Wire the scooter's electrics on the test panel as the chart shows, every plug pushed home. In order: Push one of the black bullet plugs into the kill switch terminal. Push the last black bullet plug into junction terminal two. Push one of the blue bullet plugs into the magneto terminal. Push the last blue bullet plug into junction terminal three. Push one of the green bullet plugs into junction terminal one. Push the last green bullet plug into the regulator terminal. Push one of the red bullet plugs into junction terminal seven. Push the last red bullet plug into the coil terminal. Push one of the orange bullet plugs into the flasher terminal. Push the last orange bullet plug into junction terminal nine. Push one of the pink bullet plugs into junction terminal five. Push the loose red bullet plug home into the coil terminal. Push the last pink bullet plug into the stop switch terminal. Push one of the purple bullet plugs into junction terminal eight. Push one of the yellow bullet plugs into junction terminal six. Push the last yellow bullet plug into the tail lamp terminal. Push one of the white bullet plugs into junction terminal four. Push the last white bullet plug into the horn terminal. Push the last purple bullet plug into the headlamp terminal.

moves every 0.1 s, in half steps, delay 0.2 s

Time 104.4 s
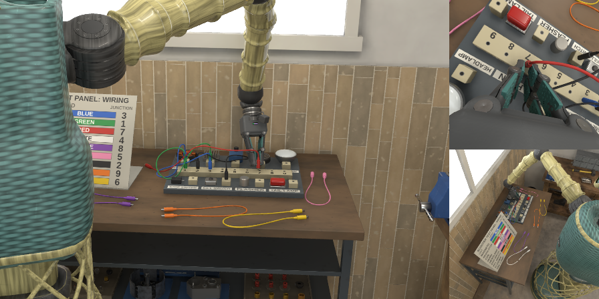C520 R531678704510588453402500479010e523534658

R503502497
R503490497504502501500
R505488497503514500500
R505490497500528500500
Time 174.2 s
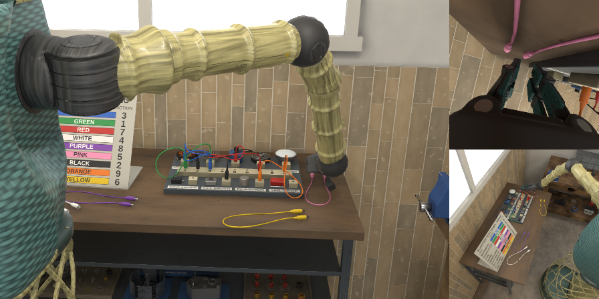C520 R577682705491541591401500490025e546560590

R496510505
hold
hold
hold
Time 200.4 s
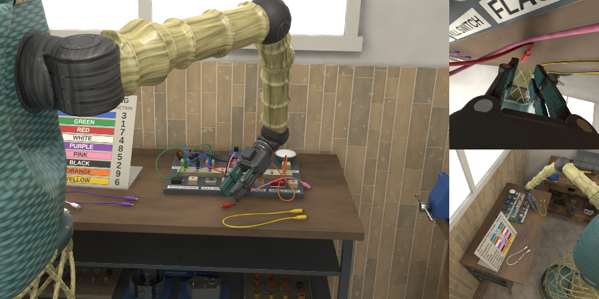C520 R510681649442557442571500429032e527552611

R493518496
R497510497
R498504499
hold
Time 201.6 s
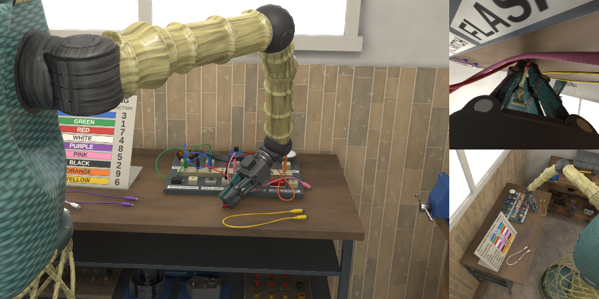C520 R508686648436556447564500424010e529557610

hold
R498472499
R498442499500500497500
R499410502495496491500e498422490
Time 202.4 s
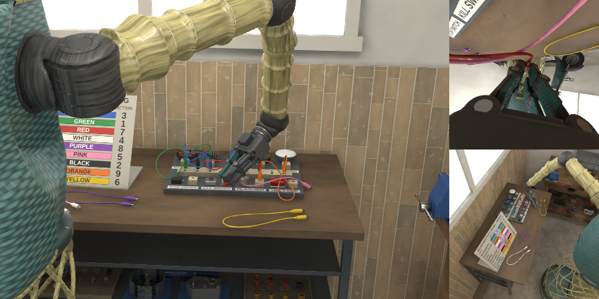C520 R508666649444560442566489425010e528540608

R506444568486486442500
R510460579495488441500
R509474583500488440500
R509484586508488441500
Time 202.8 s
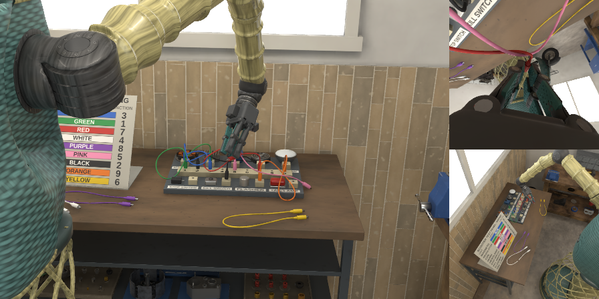C520 R509651661476568431561455434010e507524620

R509492589515488442500e390498544
R509494589523488444500
R509496589531488448500
R505498590537488453500
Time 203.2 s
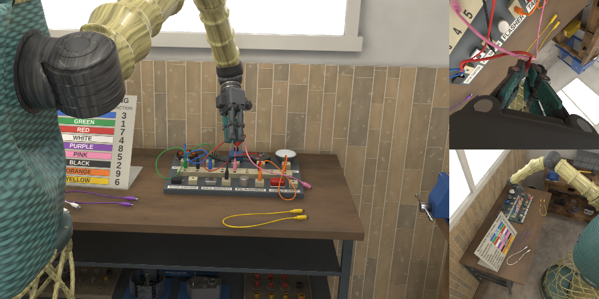C520 R512648680512576436542438434010e482522632

R498500590543486458500
R491502586545486465500
R484506578544486472500e424490507
R480518567544486482500e435494506
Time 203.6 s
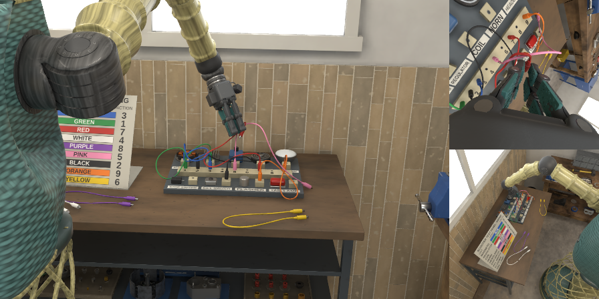C520 R513648699543581460528446421010e461520637

R478530557542486488500e438500506
R481544541539486494500e445508506
R485554524535484498500
R494556510533486501500
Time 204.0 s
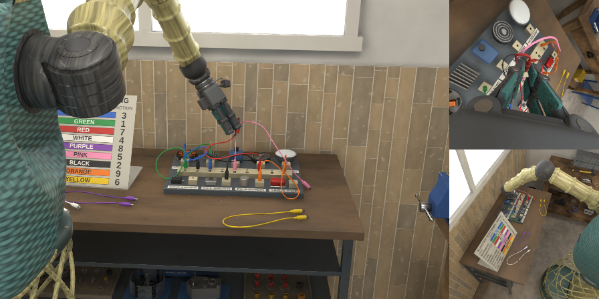C520 R509652713556582490530468410010e447520639

R496554502529486503500
R497552497525486508500
R498550496522488508500
R500546497515492507500
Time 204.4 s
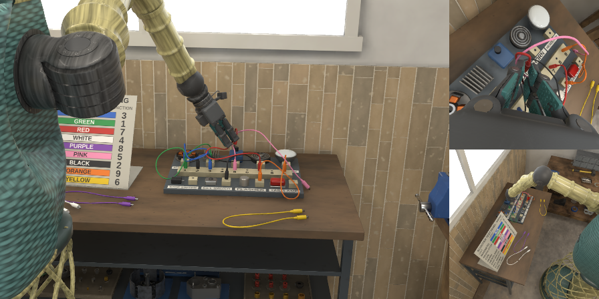C520 R508664715554583514540489409010e438523641

R498540499507496504500
R498524499
R498510499502498501500
hold
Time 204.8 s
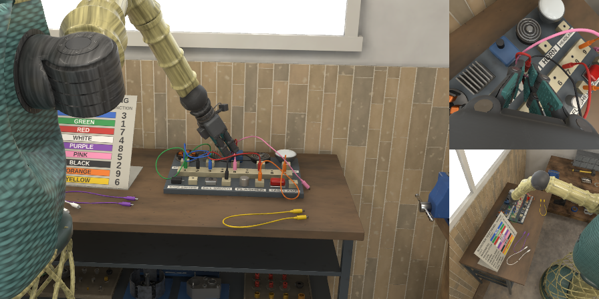C520 R508673715550583524545499410010e434529642

hold
hold
hold
hold
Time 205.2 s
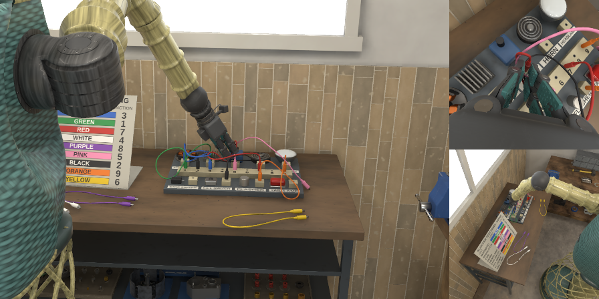C520 R508673714549583525545500411010e434530643

R500500500
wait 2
R500476500500496500500
R501454498501490498500
R502454494500470500500
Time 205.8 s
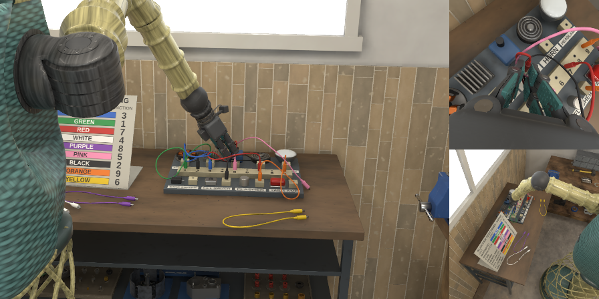C520 R508674715549583525545500411010e434530643

R506470490500452500500
R511484491500442500500
R511494493500442500500e515490497
R509498492500442500500
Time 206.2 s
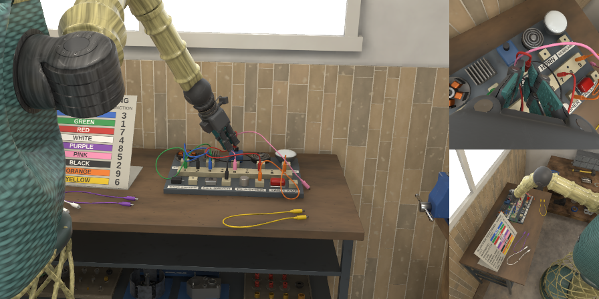C520 R509665713543583535563500422010e435521640

R509498492500442500500
R512498495502440501500
R515500494502440501500e558502499
R515500497502442501500e558506499
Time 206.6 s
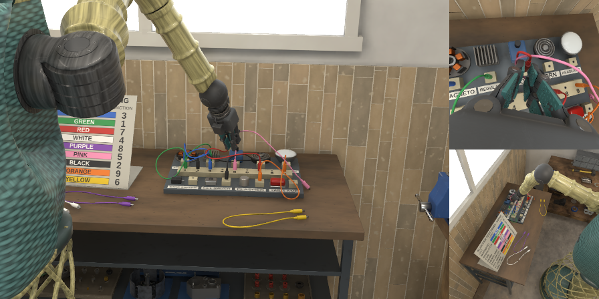C520 R511664712524583550590499457010e439520639

R513498500500442500500e561510499
R512496502500444500500e558514499
R513496503500448500500
R512498505500454500500
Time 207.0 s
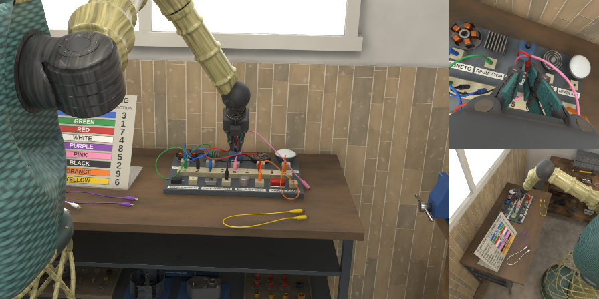C520 R514664711500583555600500500010e451521639

R510498503502456501500
R507498504502460501500
R509498505500464500500
R506504505500468500500
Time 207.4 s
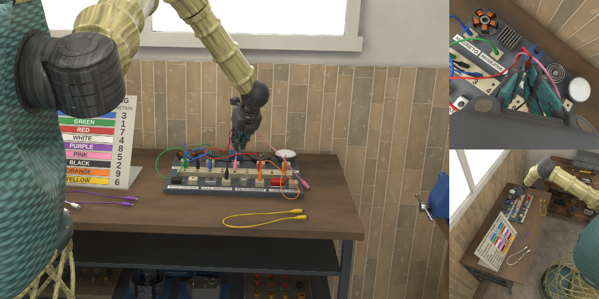C520 R516664712480583552593500536010e461525639

R505512504500470500500
R505516504502474501500
R503520503502478501500
R502528501500486500500
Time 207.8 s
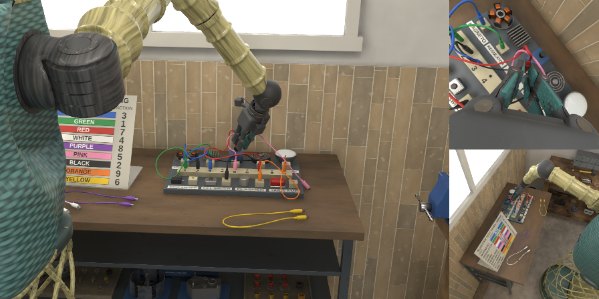C520 R517665712468583545581500558010e467530640

R500532500
R497522500501500498500
hold
hold
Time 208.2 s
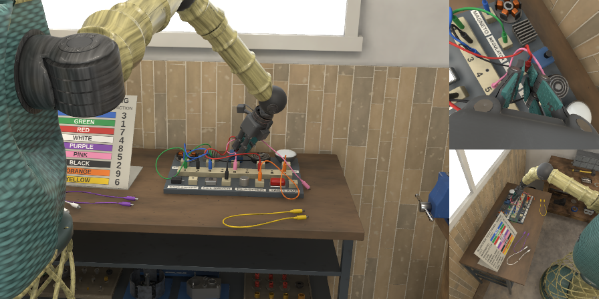C520 R518671713462583541574501567010e470538640

hold
hold
R500500500
R501504496
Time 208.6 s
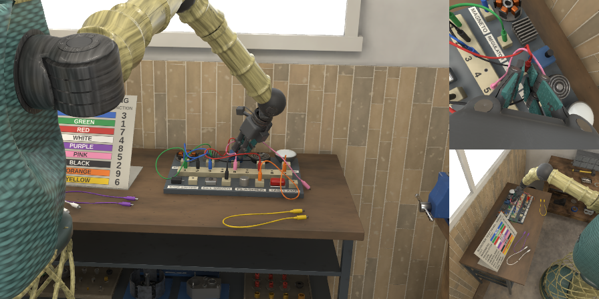C520 R518672713463583542575500567010e470538641

R505512488
R506518487
R504516493
R497510500
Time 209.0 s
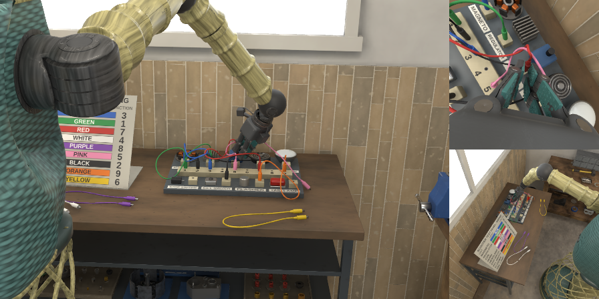C520 R518673712463583542575500567010e471539640

R492504509
R486500517
R483498520
R483498520
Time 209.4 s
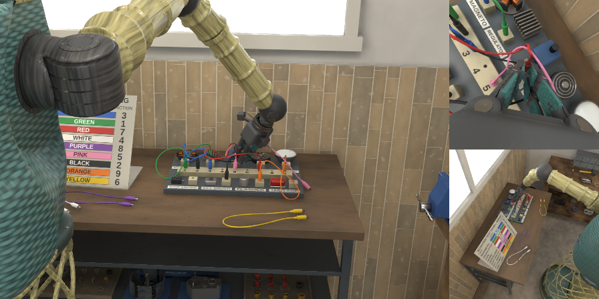C520 R518676712463583542575500567010e471541641

R482498519
R486500514
R492498509
R501494498
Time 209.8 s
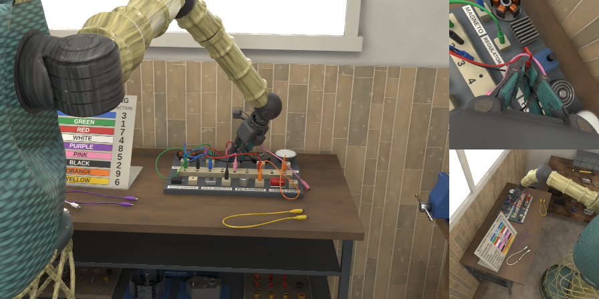C520 R515676716463583541574500567010e469542642

R507490488
R513488482
R518490479
R515494482
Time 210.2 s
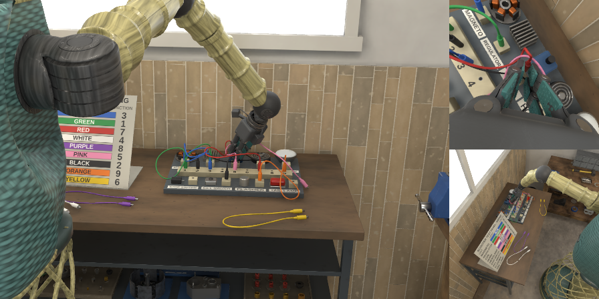C520 R515675716463583542575500567010e468541642

R506498490
hold
R500500500
hold
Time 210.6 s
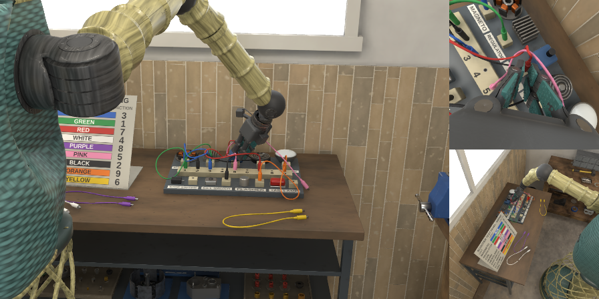C520 R518673713463583542575500567010e470539641

hold
hold
hold
hold
hold
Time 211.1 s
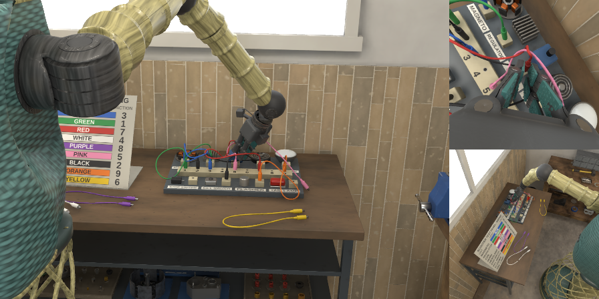C520 R518673713463583542575500567010e470539641

hold
hold
hold
hold
hold
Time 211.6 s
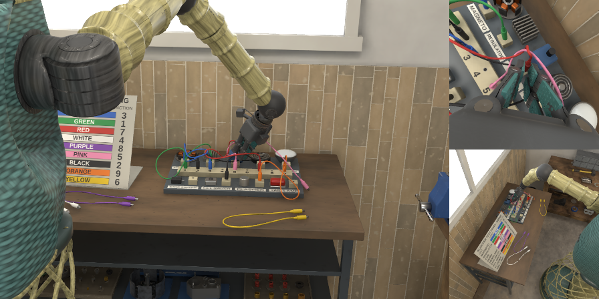C520 R518673713463583542575500567010e470539641

hold
hold
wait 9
R491502511505500504500
R485504521508500509500
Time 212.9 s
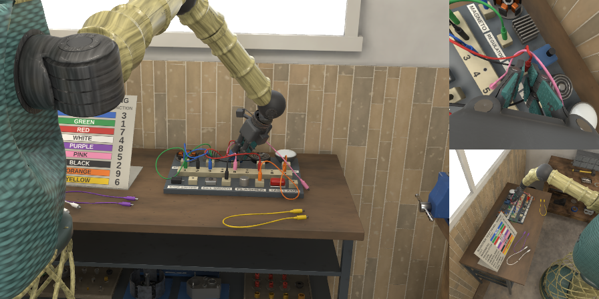C520 R518673713463583542575500567010e470539641

R487510518
R497514510503500503500
R499510502
R501502493
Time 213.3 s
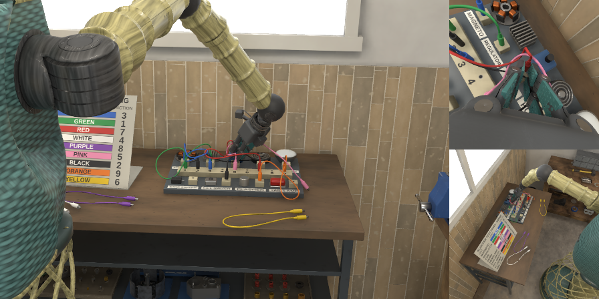C520 R516675716460580544574501567010e472542641

R503498484
R505498478
R505498475
R505500475
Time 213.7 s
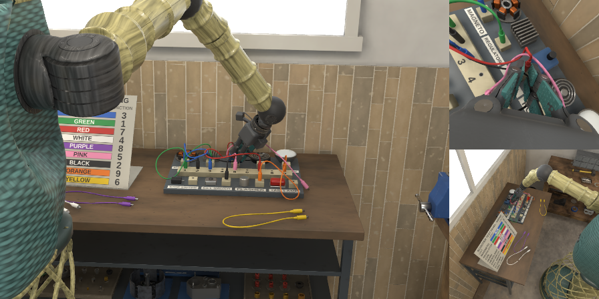C520 R516676714460580545575500567010e473542640

R505500475
R504500480
R502498488
R500494500
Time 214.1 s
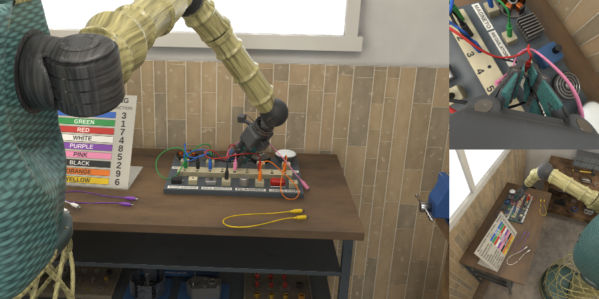C520 R518676709460580545575500567010e474540640

R497488513
R495488522
R494490523
R493496520
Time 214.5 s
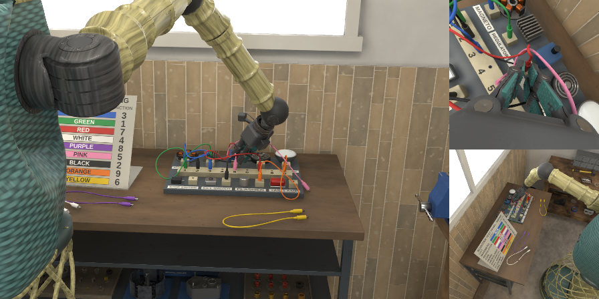C520 R518675710459580545574500567010e474539640

R496498515
hold
hold
hold
